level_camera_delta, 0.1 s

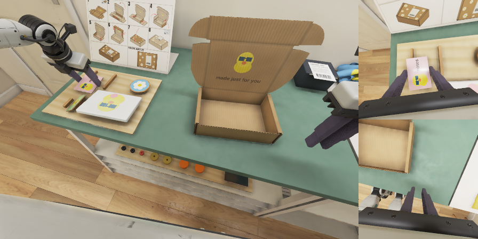R 349 339 189, 0 100 -1, 99 0 -14, 24. L -389 421 531, -6 93 37, 98 13 -17, 75. Base. Head 9 53. Camera 1232, 0 79 61, 100 0 0

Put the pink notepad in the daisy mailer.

R500500500500500500501 L500499501500500500492 B500500500
